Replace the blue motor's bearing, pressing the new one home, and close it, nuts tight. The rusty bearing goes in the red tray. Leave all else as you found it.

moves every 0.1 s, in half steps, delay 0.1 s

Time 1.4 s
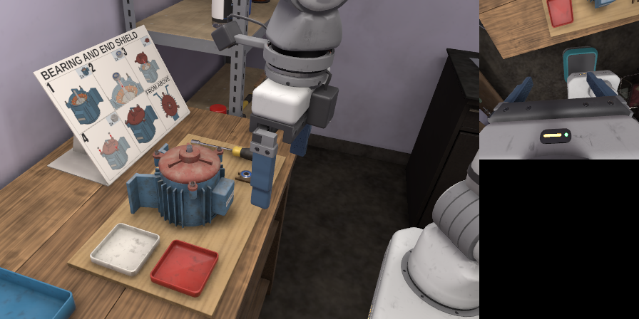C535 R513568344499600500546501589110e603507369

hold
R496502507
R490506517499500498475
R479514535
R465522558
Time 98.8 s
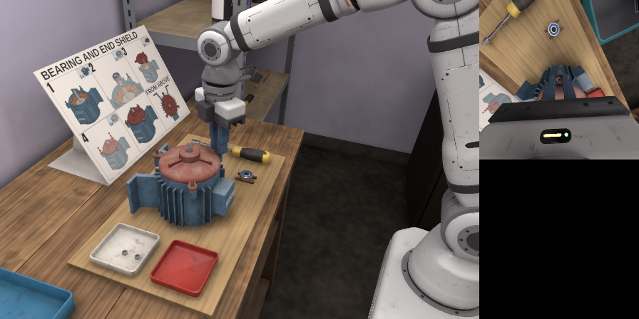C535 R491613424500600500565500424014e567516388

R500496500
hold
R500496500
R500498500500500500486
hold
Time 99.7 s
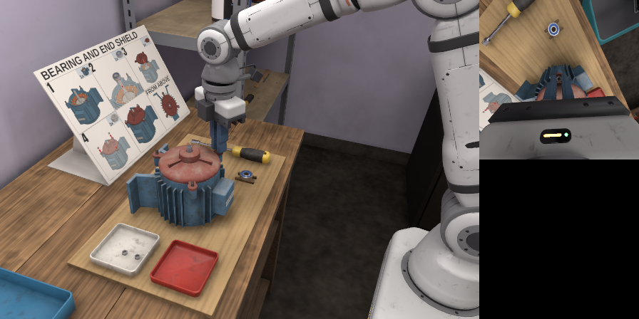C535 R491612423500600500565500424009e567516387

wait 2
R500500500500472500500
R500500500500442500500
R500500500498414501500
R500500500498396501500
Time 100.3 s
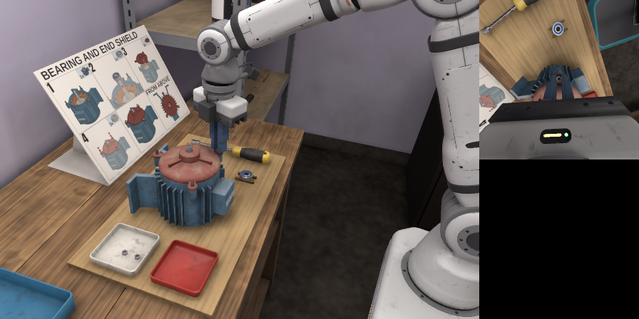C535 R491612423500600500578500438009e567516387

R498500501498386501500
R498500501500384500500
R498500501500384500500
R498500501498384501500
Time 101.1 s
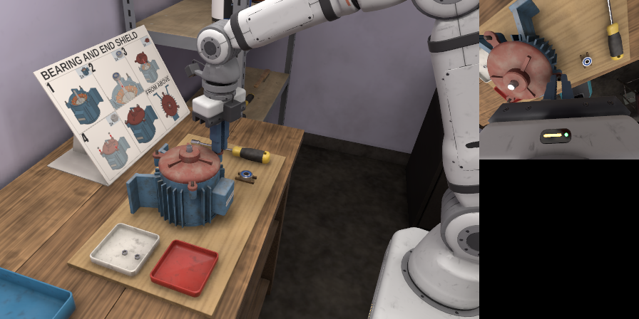C535 R491612424500600500558500582009e567516387

R498500501498384501500
R498500501499384502500
R498500499499384502500
R498500499500384500500
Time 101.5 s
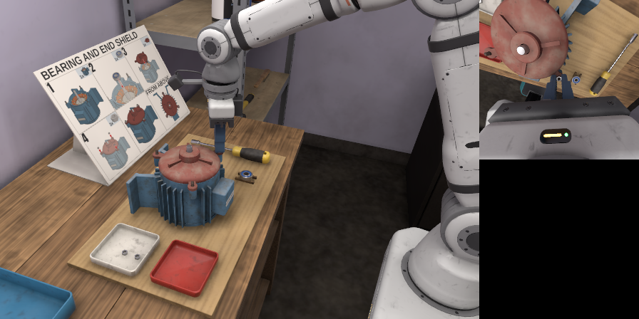C535 R491612424500600500478500598009e567516388

R498500499500384500500
R498500499498384501500
R498500499498386501500
R498500499498386501500
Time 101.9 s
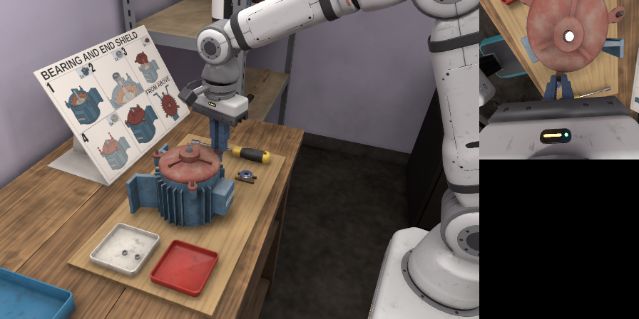C535 R491612424501600500413500549009e567516387

R498500499498384501500
R498500499496384501500
R499500498498384501500
R499500498499390502500
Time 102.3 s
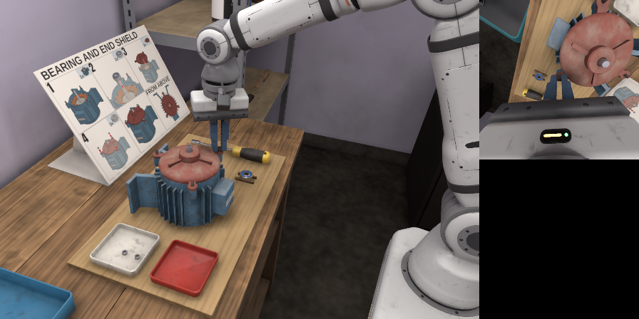C535 R491612424501600500405501469009e567516388

R499500498499416502500
R499500498498448501510
R499500498500476500505
R499500498500492500500
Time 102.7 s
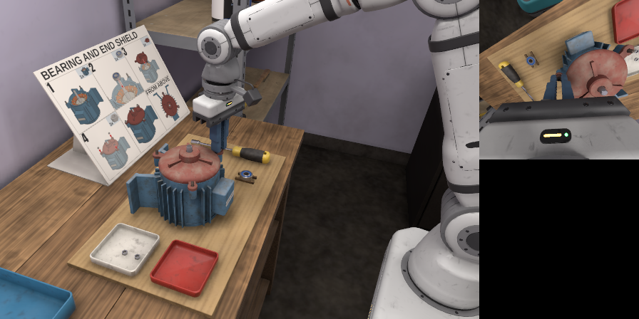C535 R491612424500600500440500420009e567516387

hold
R501500502498506501500
R501500502500530500500
R500500500500560500500
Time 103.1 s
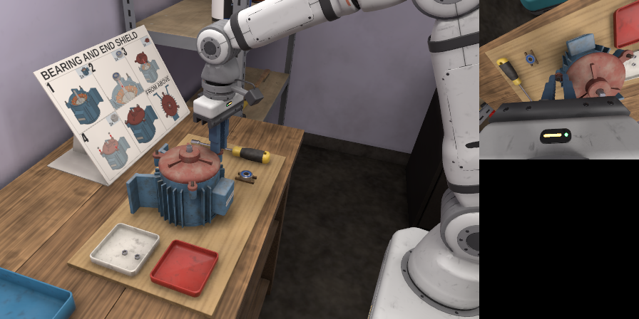C535 R491612424500600500442500418014e567516387

R499500498500590500500
R500500500502610499500
R500498500502620499500
R500498500502622499500
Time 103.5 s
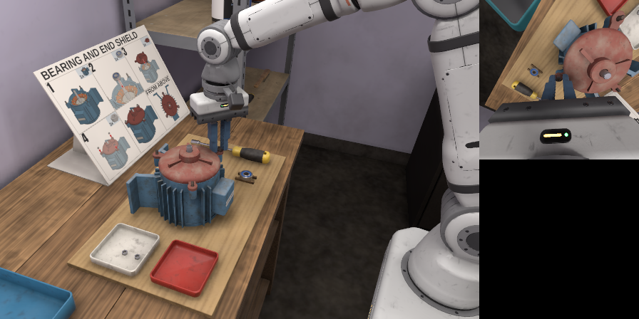C535 R491612424500600500407500464014e567516387

R500500500500622500500
R500500500500622500500
R500500500500622500500
R500500500501622498500
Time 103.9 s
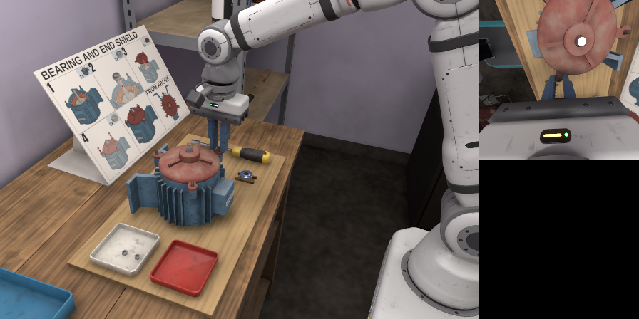C535 R491612424500600500413500549014e567516387

R502500499501622498500
R500500500502622499500
R500498500500622500500
R500500500500622500500
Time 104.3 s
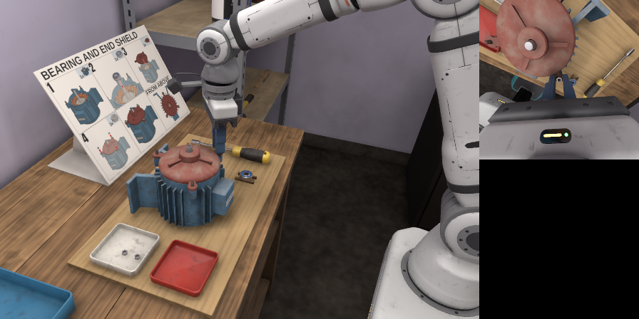C535 R491612424500600500483500598014e567516387

R500500500502622499500
R502500499502622499500
R500500500500622500500
R500500500500622500500
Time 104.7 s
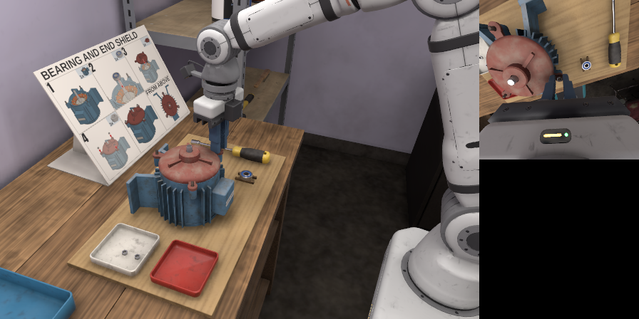C535 R491612423500600500565500576014e567516387

R500500500502622499500
R500500500502622499500
R500500500500622500500
R500500500500622500500
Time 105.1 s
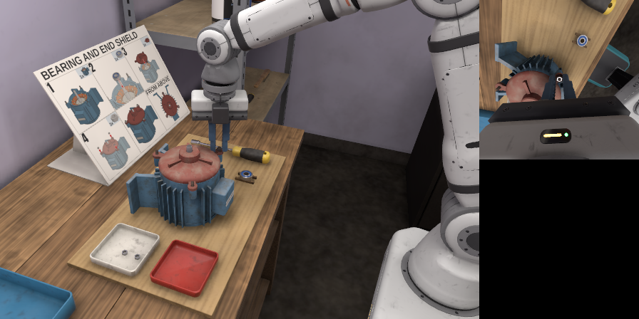C535 R491612424500600500600500499014e567516387

R500500500502622499500
R500500500502616499500
R500498500500586500500
R500498500500552500486
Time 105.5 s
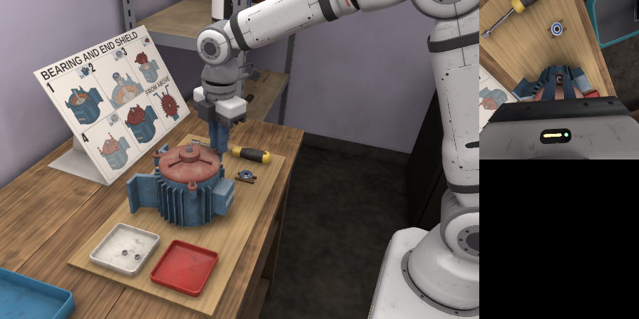C535 R491612424500600500564500423014e567516387

R500500500500524500500
R500500500500510500500
hold
hold
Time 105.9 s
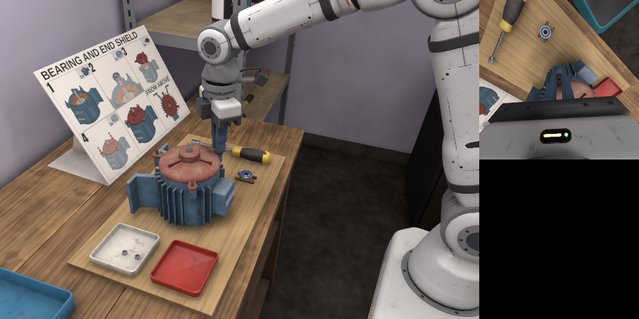C535 R491612424500600500543500410009e567516388

hold
hold
R500500500500470500500
R500500500500438500500
R500500500500408500500
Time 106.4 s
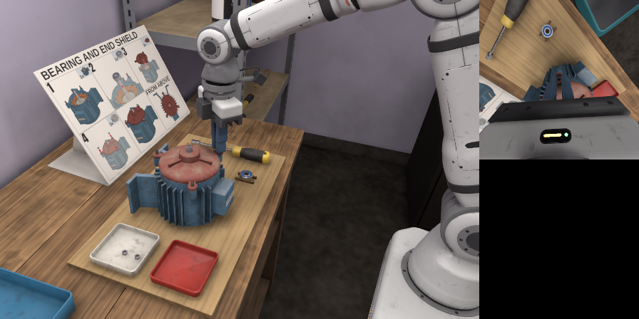C535 R491612424500600500555500416009e567516388

R500500500500390500500
R500500500498380501500
R500500500498378501500
R498500501498378501500
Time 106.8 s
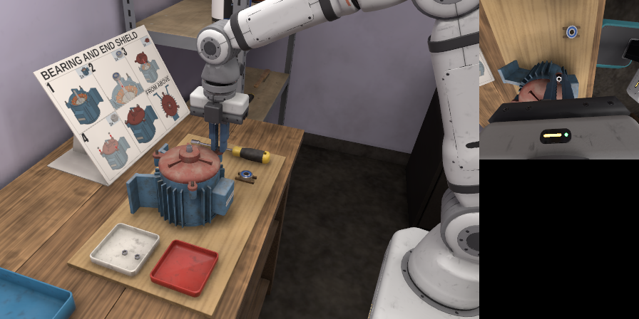C535 R491612423500600500598500480009e567516387

R498500501498378501500
R498500501498378501500
R498500501499378502500
R498500501499378502500
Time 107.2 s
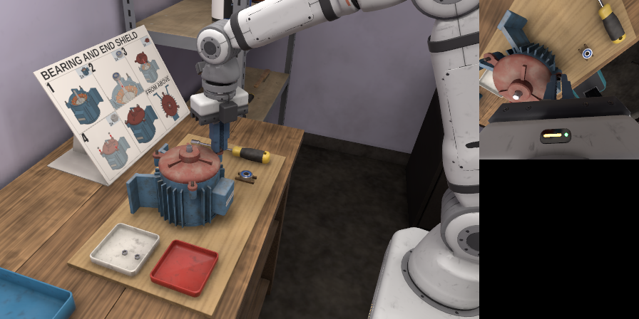C535 R491612423501600500578500563009e567516387

R498500501498378501500
R498500501500378500500
R498500501499378502500
R498500501499378502500
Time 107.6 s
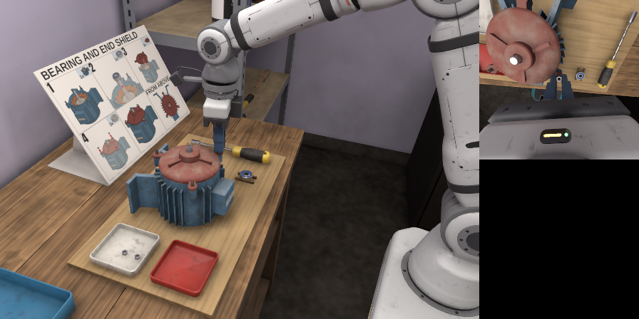C535 R491612424501600500501500600009e567516387

R498500499498378501500
R498500499500378500500
R498500499498378501500
R498500499498378501500
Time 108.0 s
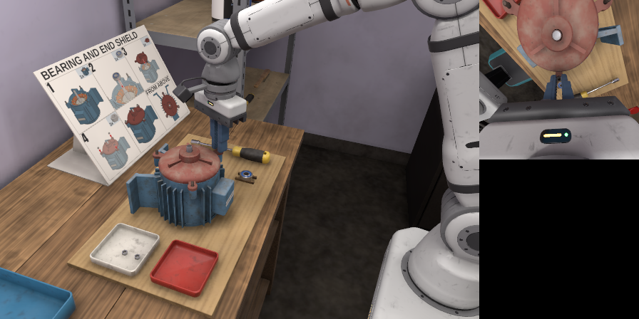C535 R491612424501600500424500565009e567516387

R498500499498378501500
R498500499499378502500
R498500499499378502500
R499500498498378501500
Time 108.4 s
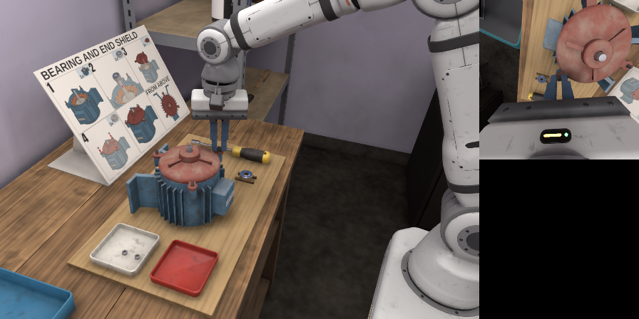C535 R491612424500600500402500482009e567516387

R499500498498384501500
R499500498498412501500
R499500498498446501510
R499500498498476501505
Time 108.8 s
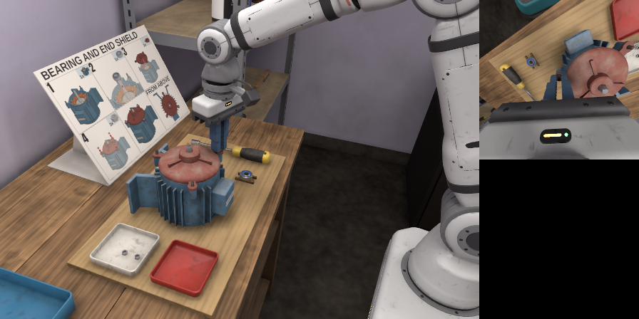C535 R491612424500600500438500422009e567516387

R499500498500492500500
hold
R499500498500506500500
R500500500500530500500
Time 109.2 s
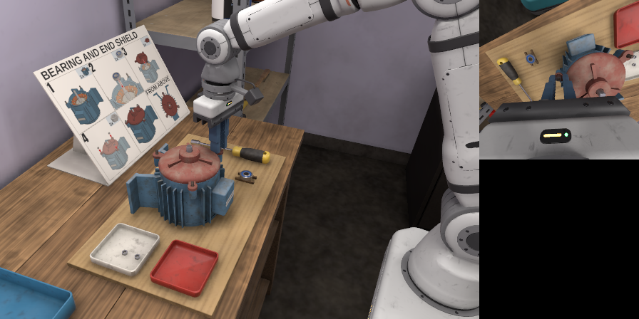C535 R491612423500600500443500418014e567516387

R501500502500560500500
R500500500500590500500
R500500500500610500500
R500500500502620499500
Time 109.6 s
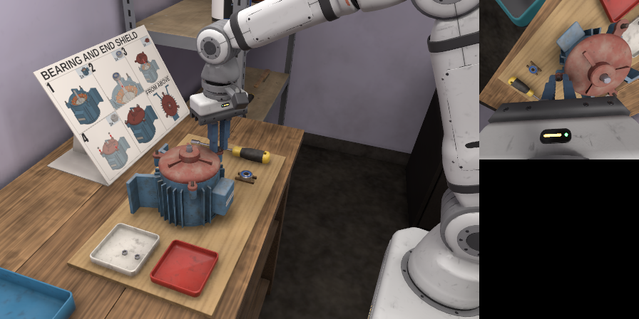C535 R491612424500600500411500454014e567516387

R500500500502622499500
R500500500502622499500
R502498499500622500500
R500498500500622500500
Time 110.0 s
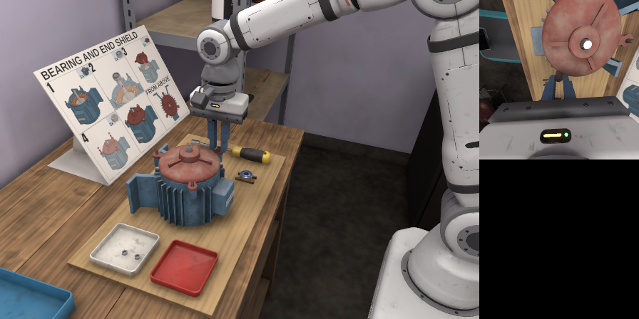C535 R491612424500600500408500539014e567516387

R500500500502622499500
R500500500501622498500
R500500500500622500500
R500500500500622500500
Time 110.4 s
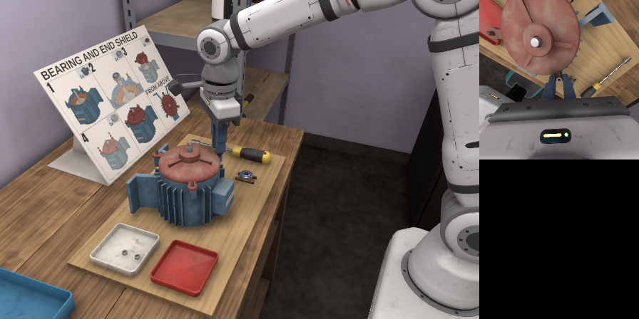C535 R491612424500600500472500596014e567516387

R500500500502622499500
R500500500502622499500
R500500500500622500500
R498500501500622500500
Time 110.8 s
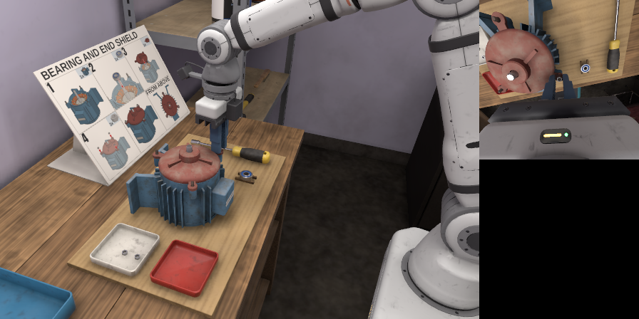C535 R491612424500600500556500583014e567516387

R500500500502622499500
R502498499502622499500
R502498499500622500500
R498500501500622500500
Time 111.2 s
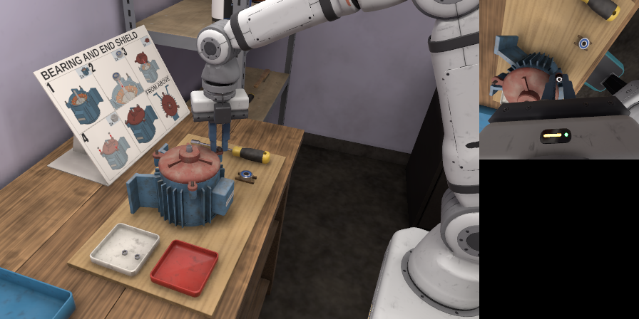C535 R491612424500600500600500510014e567516387

R500500500500622500500
R500500500502622499500
R500498500502616499500
R500500500500586500500
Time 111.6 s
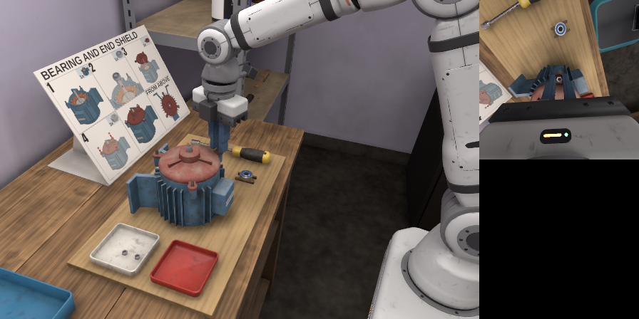C535 R491612424500600500571500430014e567516387

R500500500500552500486
R502500499500526500500
hold
R500500500500502500500
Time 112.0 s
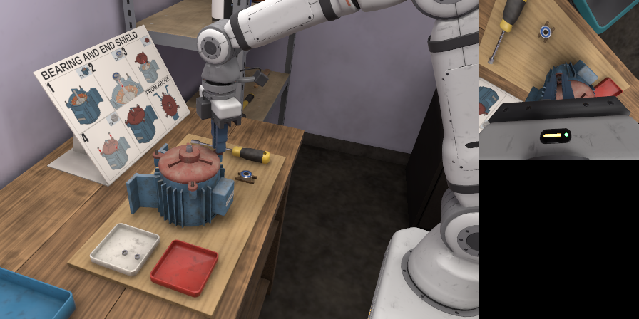C535 R491612424500600500543500410010e567516387

hold
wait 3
R500500500500470500500
R500500500500438500500
R500500500500408500500
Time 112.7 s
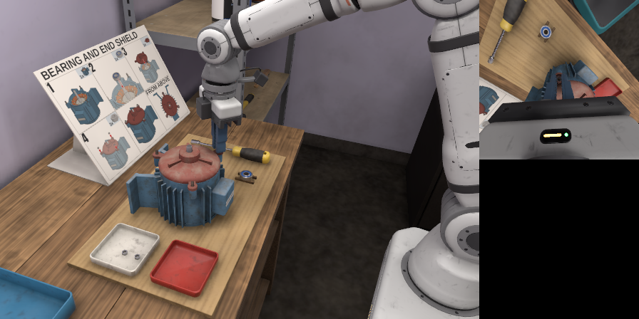C535 R491612424500600500549500413009e567516387

R500500500498390501500
R500500500498380501500
R500500500498378501500
R498500501498378501500
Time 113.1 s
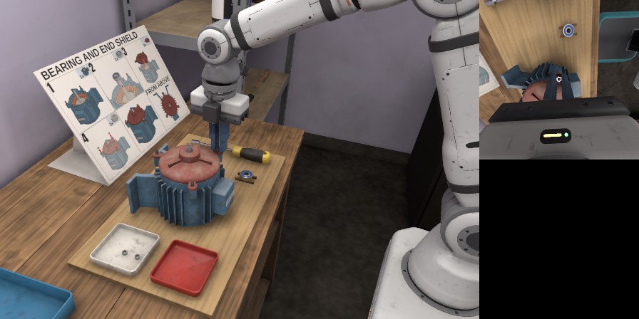C535 R491612423500600500595500469009e567516387

R498500501498378501500
R498500501498378501500
R498500501501378502500
R498500501499378502500
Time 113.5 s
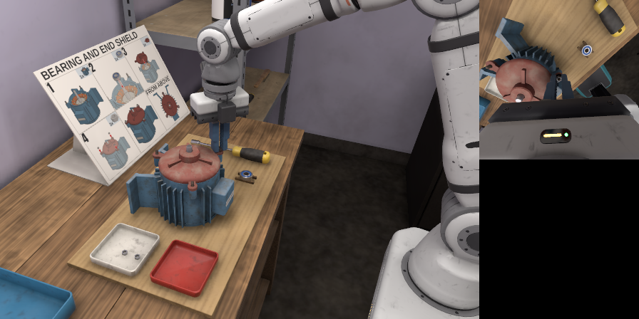C535 R491612424501600500584500554009e567516388

R498500501498378501500
R498500501498378501500
R498500501501378502500
R498500501499378502500
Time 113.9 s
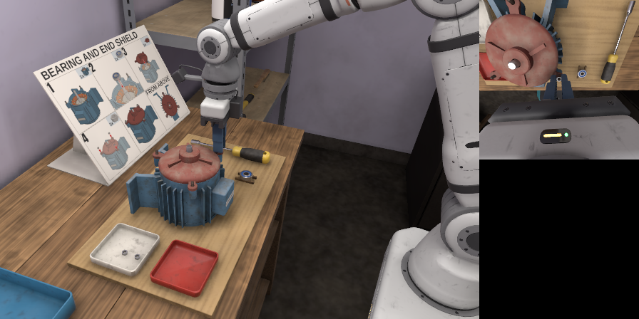C535 R491612424501600500512500599009e567516388

R498500499498378501500
R498500499498378501500
R498500499499378502500
R498500499499378502500
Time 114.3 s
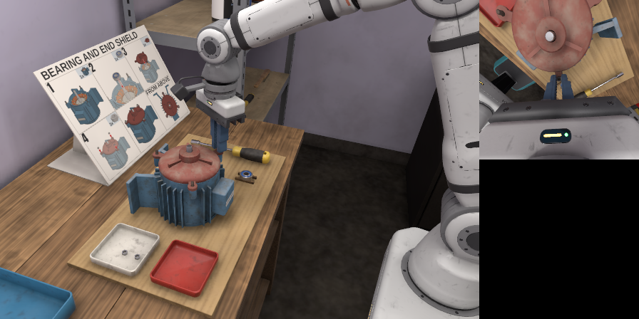C535 R491612424501600500431500573009e567516387

R498500499498378501500
R498500499498378501500
R498500499498378501500
R499500498499378502500
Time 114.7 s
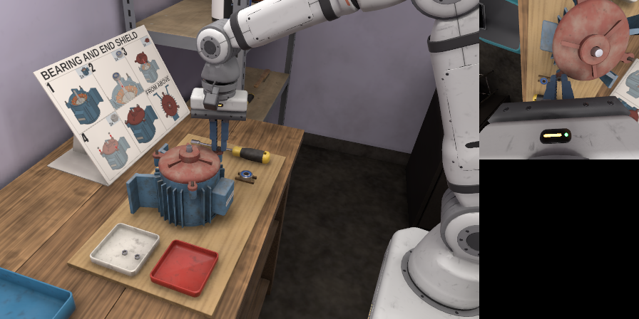C535 R491612424501600500400501493009e567516388

R499500498499384502500
R499500498498414501500
R499500498498446501510
R499500498500474500505
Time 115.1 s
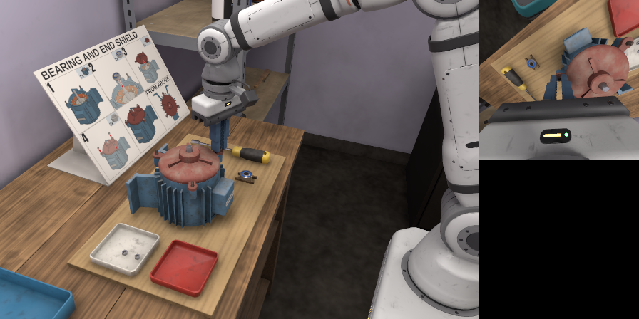C535 R491612424500600500434500425009e567516387

hold
hold
R499500498498506501500
R500500500500530500500
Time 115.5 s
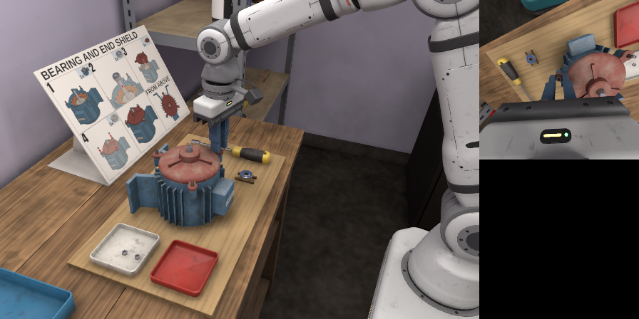C535 R491612423500600500443501418014e567516387

R501498502500560500500
R500498500500590500500
R501500502502610499500
R500500500502620499500
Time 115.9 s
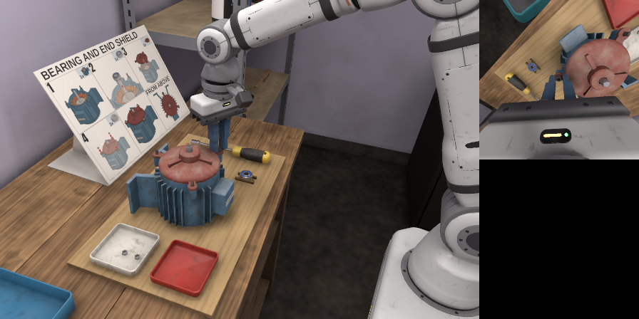C535 R491612424500600500416500446014e567516387

R499500498502622499500
R500498500500622500500
R500500500500622500500
R500500500502622499500
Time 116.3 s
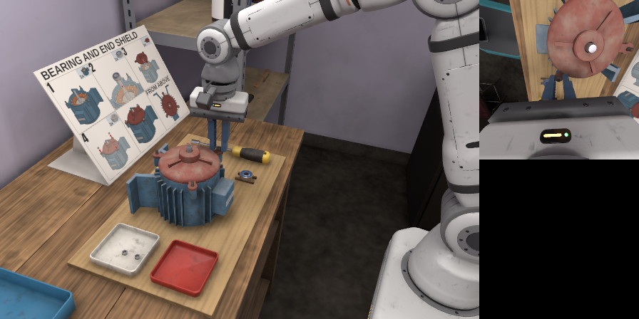C535 R491612424500600500404500529014e567516387

R502500499501622498500
R500500500500622500500
R501500502500622500500
R500498500502622499500
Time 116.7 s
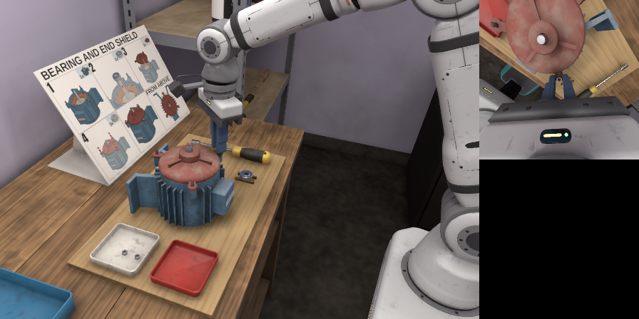C535 R491612424500600500462500592014e567516387

R500498500502622499500
R500500500502622499500
R502500499500622500500
R500500500500622500500
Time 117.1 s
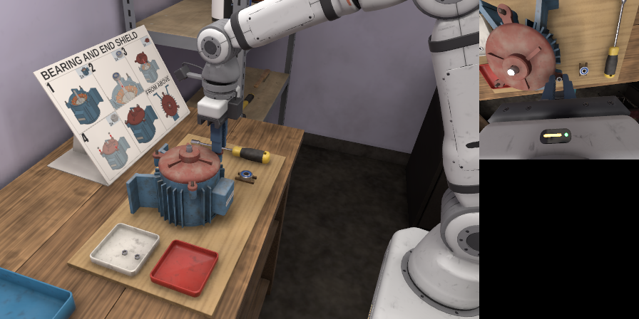C535 R491612424500600501547500588014e567516387

R500500500500622500500
R500500500500622500500
R500500500500622500500
R500500500502622499500
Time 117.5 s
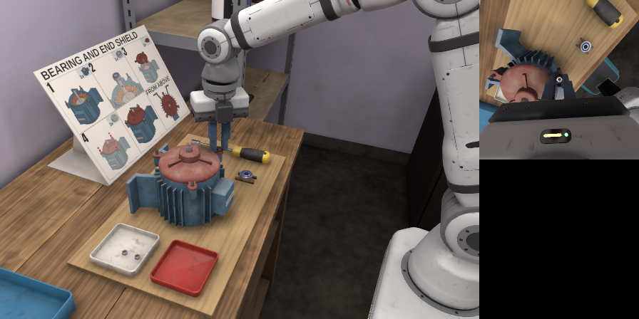C535 R491612424500600500598500520014e567516387

R500500500501622498500
R500500500500622500500
R500500500500616500500
R502498499502586499500
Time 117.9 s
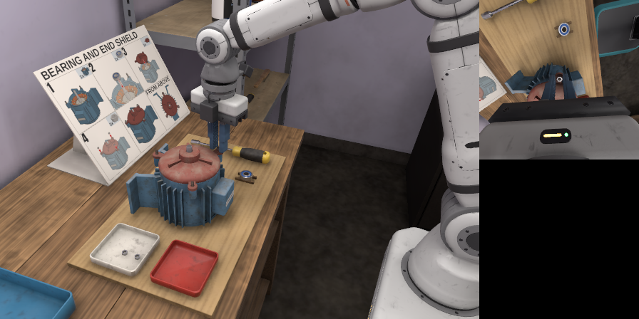C535 R491612424500600500578500437014e567516388

R499498498502552499486
R500500500500524500500
R500500500500510500500
hold
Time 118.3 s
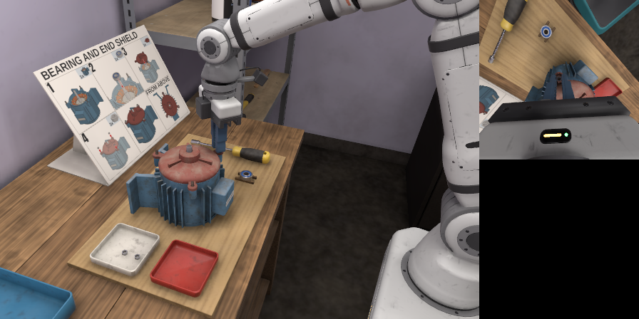C535 R491612424500600500543500410010e567516387

hold
hold
hold
R500500500500470500500
R500500500498438501500
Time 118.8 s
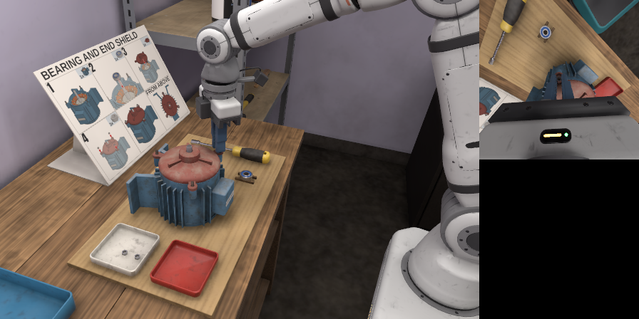C535 R491612424500600500542500409009e567516387

R500500500498408501500
R501500502498390501500
R501500502500380500500
R501500502498378501500
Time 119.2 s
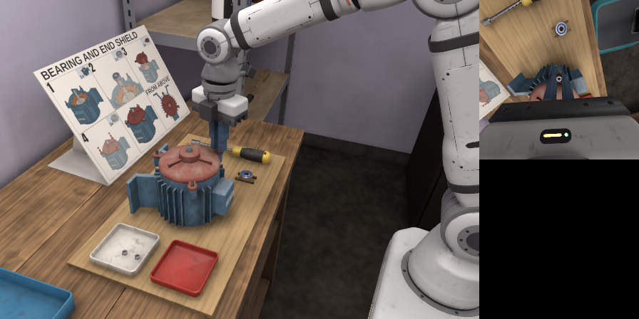C535 R491612423500600500586500449009e567516387

R499500502498378501500
R499500502498378501500
R499500502501378502500
R498500501501378502500
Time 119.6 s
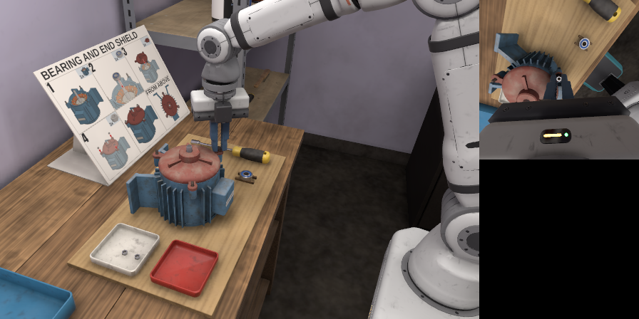C535 R491612423500600499594500534009e567516387

R498500501500378500500
R498500501498378501500
R498500501498378501500
R496500501499378502500
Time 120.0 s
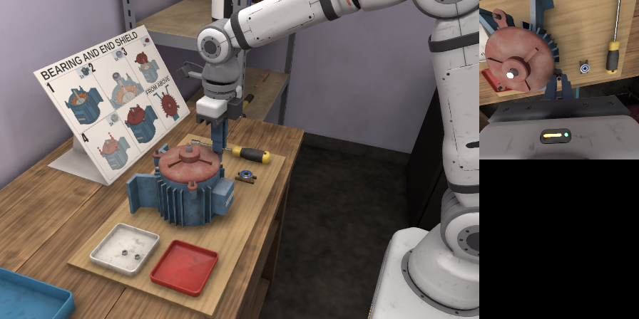C535 R491612424501600500534500594009e567516387

R496500501499378502500
R498500499499378502500
R498500499498378501500
R498500499498378501500
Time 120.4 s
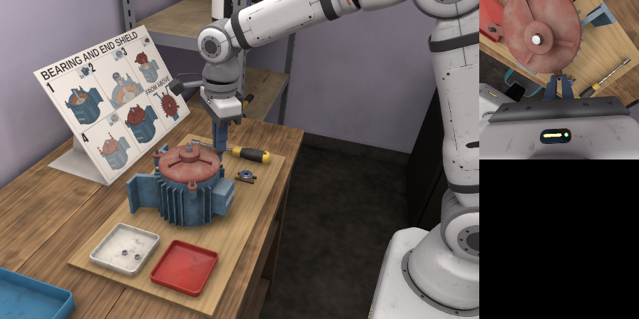C535 R491612424500600500449500586009e567516387

R498500499498378501500
R498500499499378502500
R498500499499378502500
R499500498498378501500
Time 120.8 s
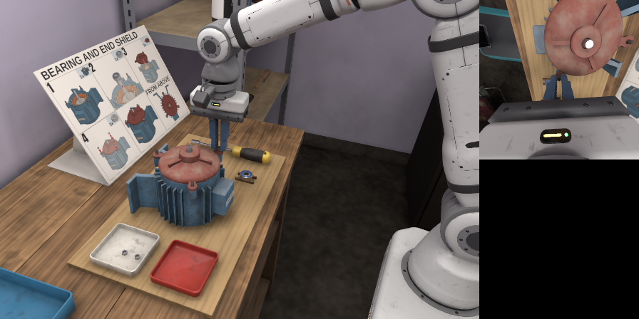C535 R491612424500600500401500515009e567516387

R499500498498378501500
R499500498498384501500
R499500498498412501500
R499500498500446500510
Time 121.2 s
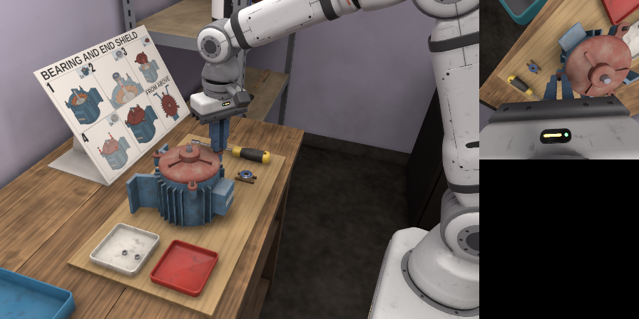C535 R491612424500600500424500435009e567516387

R499500498500476500505
R499500498500492500500
hold
R500500500500504500500
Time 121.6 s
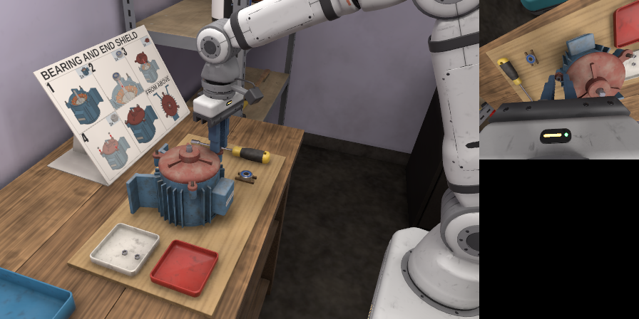C535 R491612424500600500443500418014e567516387

R502500501500530500500
R502500501500558500500
R500498500500588500500
R500498500500608500500
